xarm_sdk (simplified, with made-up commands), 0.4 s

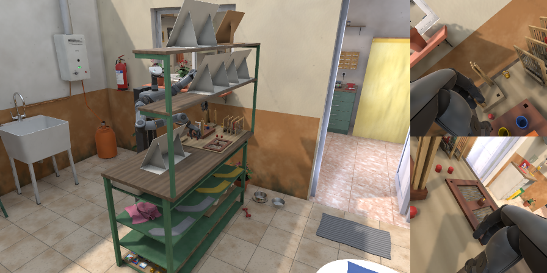R 590 -124 995, 0 0 -100, 84 55 0, 37, tips 17 20 124, 26 73 125, 6 73 125, -13 40 67. L 469 233 1149, 1 1 -100, 5 -100 -1, 32, tips 17 -23 123, 26 -71 124, 6 -71 124, -13 -40 66. Base. Camera 1816 -1952 1857, -49 80 -36, 85 52 0
right.set_servo_cartesian([589.9, -123.7, 995.2, -179.9, 0.2, 123.2])
right.set_gripper_position(324)
right.move_thumb(16.7, 20.2, 124.0)
right.move_index(25.9, 73.2, 125.1)
right.move_middle(5.6, 73.3, 124.7)
right.move_ring(-13.1, 40.0, 66.7)
left.set_servo_cartesian([468.7, 232.8, 1148.8, -179.5, -0.7, 2.9])
left.set_gripper_position(280)
left.move_thumb(17.1, -22.8, 123.0)
left.move_index(25.7, -70.8, 124.3)
left.move_middle(5.6, -71.1, 124.1)
left.move_ring(-13.1, -40.5, 66.4)
base.move(0.0, 0.0, 0.0)

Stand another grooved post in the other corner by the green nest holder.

right.set_servo_cartesian([589.7, -123.5, 995.1, -179.8, 0.3, 123.2])
right.set_gripper_position(322)
right.move_thumb(16.8, 20.1, 124.0)
right.move_index(26.2, 73.0, 125.3)
right.move_middle(5.6, 73.4, 124.7)
right.move_ring(-13.3, 40.1, 65.9)
left.set_servo_cartesian([426.8, 321.0, 1144.9, -179.6, -0.5, 3.1])
left.move_thumb(17.2, -22.6, 123.1)
left.move_index(25.2, -70.9, 124.3)
left.move_middle(5.6, -70.4, 124.1)
left.move_ring(-13.2, -40.6, 66.5)
